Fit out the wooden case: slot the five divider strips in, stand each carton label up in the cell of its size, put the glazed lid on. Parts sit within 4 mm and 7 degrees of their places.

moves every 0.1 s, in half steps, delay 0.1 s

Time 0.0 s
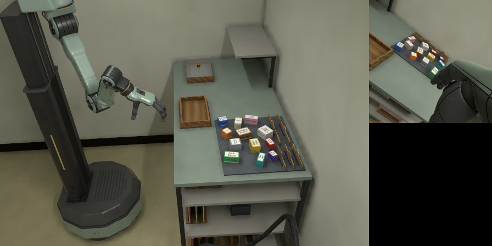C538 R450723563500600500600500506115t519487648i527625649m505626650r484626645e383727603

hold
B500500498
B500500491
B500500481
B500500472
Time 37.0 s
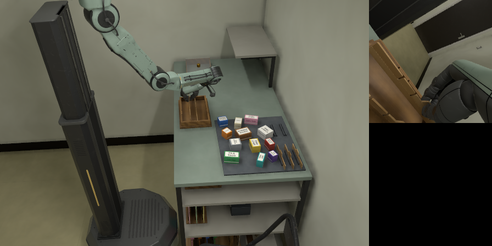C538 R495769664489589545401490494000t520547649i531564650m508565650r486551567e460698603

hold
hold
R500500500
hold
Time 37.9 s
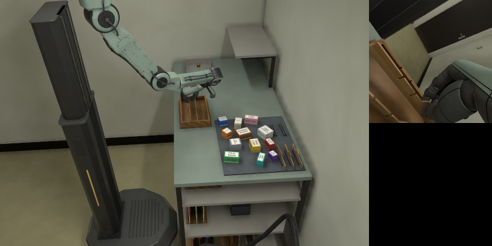C538 R495770664489589544401490494000t520547649i531564650m508565650r486551567e460697604

R501504498
R500502500500498500500
hold
hold
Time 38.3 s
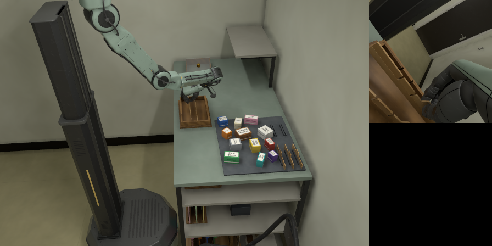C538 R495771663488590543401490493000t520547649i531564650m508565650r486551567e461697604

R500502500
R500504500
R500504500
R500504500
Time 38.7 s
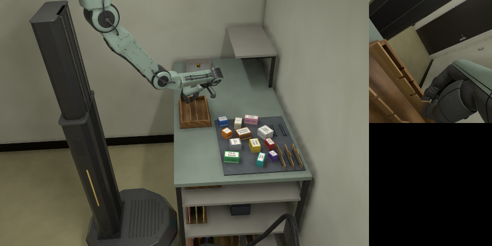C538 R495771663488590543401490493000t520547649i531564650m508565650r486551567e461697604

R502502501
R501502503i498492496m499494497
hold
R500504500
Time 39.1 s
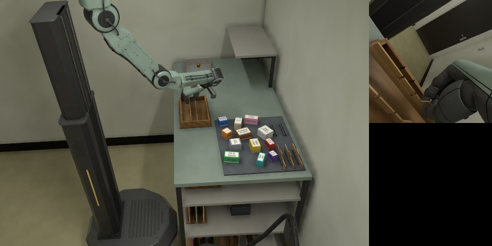C538 R495772664488590543401490493000t520547649i531563650m508565650r486551567e462696605

R500504500
R500504500
hold
hold
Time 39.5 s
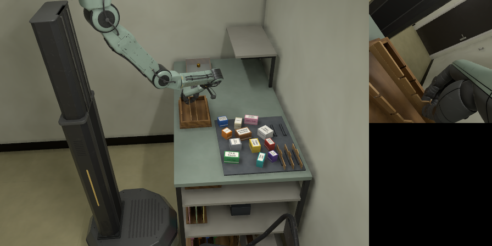C538 R495773664488590543401490493000t520547649i531563649m507565650r486551567e462696605

hold
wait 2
R500502500
R500504500
R500506500
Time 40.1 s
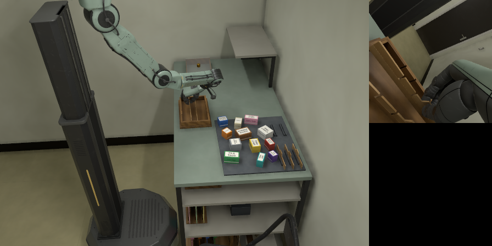C538 R495773664488590543401490493000t520547649i531563649m507565650r486551567e462696605

hold
R498502499
hold
hold
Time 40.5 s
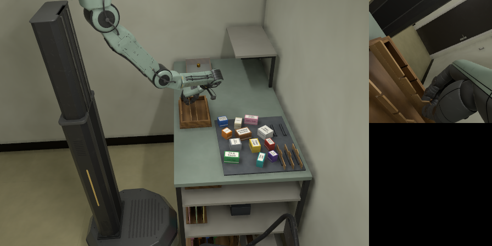C538 R495774664488590543401490493000t520547649i531563649m507565650r486551567e462696605

hold
R500498500
hold
hold
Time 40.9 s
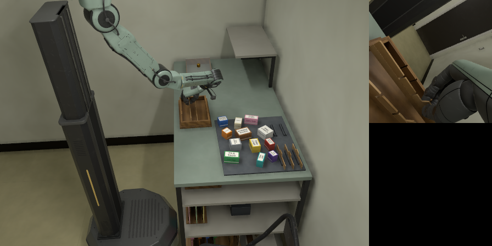C538 R495774664488590543401490493000t520547649i531563649m507565650r486551567e462696605

R497500501
hold
R498500499
hold
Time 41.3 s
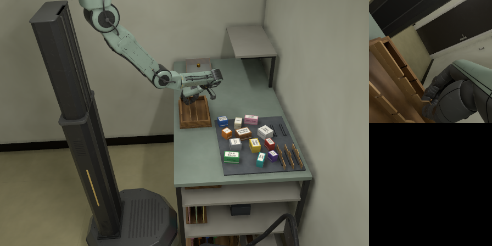C538 R495774664488590543401490493000t520547649i531563649m507565650r486551567e462696605

hold
R500502500
R500504500
hold
hold
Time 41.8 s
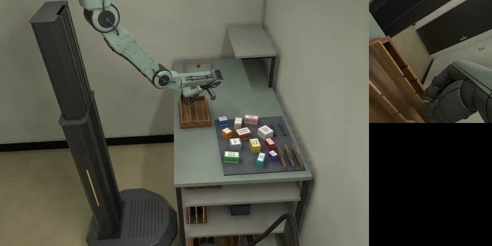C538 R495774664488590543401490493000t520547649i531563649m507565649r486551567e462696605

hold
R500508500
R501516498503500503500
R503518499505500504500
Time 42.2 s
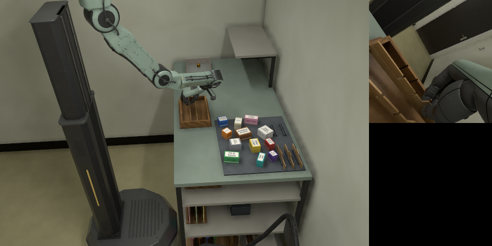C538 R495775664488589543401490493000t520547649i531563649m507564649r486551567e464695606

R503516499503500503500
R501508498
hold
hold
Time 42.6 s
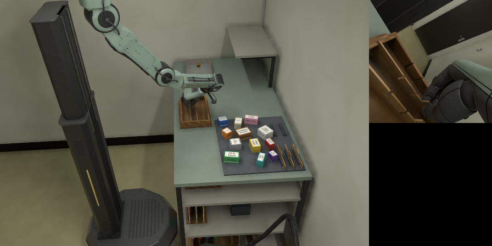C538 R495778663486588545401488492000t520547649i531563649m507564649r486551567e466694606

R500502500t501510496i499494498m500496498
R500504500t500504499i500498500m500499500
Rt500499500i500501500m500501500
R500502500
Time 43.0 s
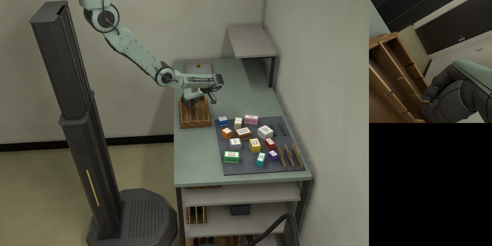C538 R495779663486588545401488493000t520546649i531564650m508565650r486551567e466693606

Rt500499500
R500496500i500501500m500501500
R500478500t500497500i500503500m500503500
R503456497500502500500t500493500i500507500m500507500r500499503
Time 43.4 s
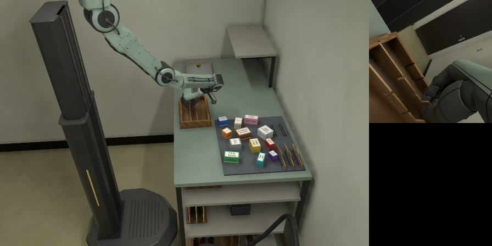C538 R495778663486588545401488492003t519544649i531565650m508566650r486551567e465694606

R514444486500510500500t500494500i500507500r501498507
R531442473497522501500r501497508
R554448454495538502500t500499500r501498508
R575456437492552503500i500501500
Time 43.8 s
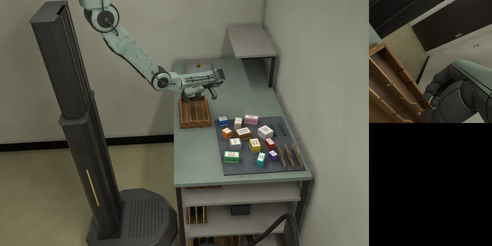C538 R499767661490589545401488501015t519538649i531572649m508573650r487549574e461697601

R585460429492560503500m501501500r500500503
R585460429492560503500r500500502
R584460431492560505500
R585460434492560505500
